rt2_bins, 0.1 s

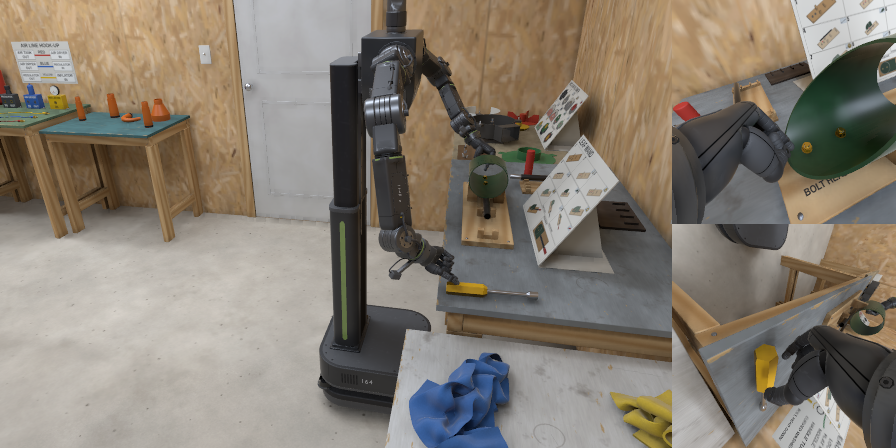R 289 -572 920, 86 -16 -49, -4 93 -37, 30, tips 12 10 105, 13 68 105, 5 37 63, -8 34 56, -18 33 50. L 378 159 966, 1 -50 -87, -100 3 -3, 0, tips 17 -37 68, 15 -40 104, 5 -36 63, -9 -34 55, -19 -32 50. Base. Camera 270 -1672 1595, -23 87 -43, 97 24 -3

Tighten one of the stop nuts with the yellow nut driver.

0 128 128 123 128 128 128 160 128 128 128 128 128 128 128 128 128 128 128 128 128 128 128 128 128 128 128 128 128 255 128 128 128 128 128 128 128 128 128 128 128 128 128 128 128 128 128 128
